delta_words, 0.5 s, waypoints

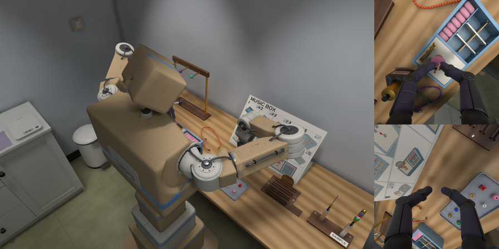R 263 958 779, 19 95 26, -26 30 -92, 18, tips 0 -17 146, 0 17 146. L -113 952 1048, 20 98 -2, -6 0 -100, 5, tips 0 13 146, 0 -8 147. Base. Camera 1069, -3 69 73, 100 4 0

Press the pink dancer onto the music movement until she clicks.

R right 0 tipaway 0 open 1t500499500i500501500 L left 1 down 1 away 1 cw 1 close 5t500491496i500514494 B500500500
